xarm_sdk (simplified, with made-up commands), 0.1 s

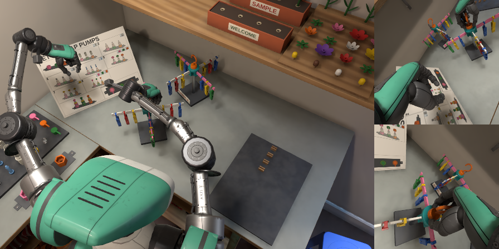R 585 185 207, 1 0 -100, 100 -9 1, 23, tips 15 28 124, 22 67 126, 4 64 126, -13 59 122, -28 60 110. L 576 499 291, 0 0 -100, -71 71 -1, 9, tips 15 -30 124, 15 -65 126, 7 -43 74, -10 -41 66, -22 -39 60. Base. Camera -103 -246 1181, 54 20 -82, 35 -94 0
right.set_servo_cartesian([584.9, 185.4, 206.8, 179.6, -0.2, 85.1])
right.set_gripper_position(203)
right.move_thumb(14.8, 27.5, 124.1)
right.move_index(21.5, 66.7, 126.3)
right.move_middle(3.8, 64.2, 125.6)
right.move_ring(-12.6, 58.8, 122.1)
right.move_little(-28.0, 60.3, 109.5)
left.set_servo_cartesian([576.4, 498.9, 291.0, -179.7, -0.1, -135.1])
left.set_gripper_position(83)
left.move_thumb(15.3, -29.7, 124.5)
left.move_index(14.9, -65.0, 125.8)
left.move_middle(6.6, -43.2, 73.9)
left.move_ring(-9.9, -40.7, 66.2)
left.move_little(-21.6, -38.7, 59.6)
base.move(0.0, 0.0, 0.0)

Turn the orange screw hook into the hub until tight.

right.set_servo_cartesian([584.4, 185.7, 207.9, 179.9, -0.2, 96.2])
right.set_gripper_position(223)
right.move_thumb(14.8, 27.4, 123.8)
right.move_index(21.5, 68.7, 126.2)
right.move_middle(3.8, 66.7, 125.5)
right.move_ring(-12.6, 61.4, 122.1)
right.move_little(-28.0, 62.9, 109.5)
left.set_servo_cartesian([576.2, 498.7, 291.2, -179.8, -0.1, -135.0])
left.move_thumb(15.6, -29.5, 124.4)
left.move_index(14.7, -63.9, 125.8)
left.move_middle(6.5, -43.4, 73.7)
left.move_ring(-10.0, -40.8, 65.7)
left.move_little(-21.1, -39.2, 59.3)
base.move(0.0, -0.1, 0.0)
